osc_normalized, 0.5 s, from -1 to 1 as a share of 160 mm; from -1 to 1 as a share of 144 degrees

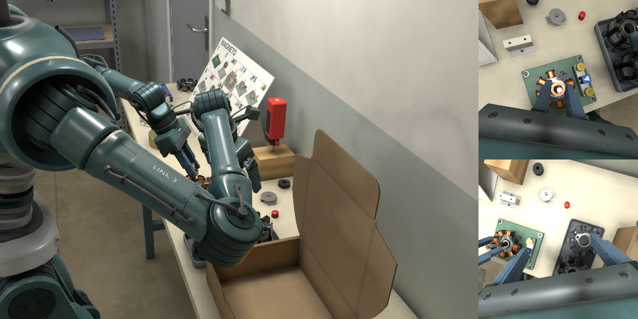R 417 -178 149, 36 10 -93, 26 -97 0, 110. L 404 -9 90, 35 -35 -87, -71 -71 0, 24. Base. Camera -123 -945 720, 51 71 -49, 82 -57 3

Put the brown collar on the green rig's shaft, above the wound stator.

[0.000, 0.000, 0.000, 0.000, 0.000, 0.000, -1.00, -0.002, 0.004, -0.122, 0.000, 0.000, 0.000, 0.77, 0.000, 0.000, 0.000]
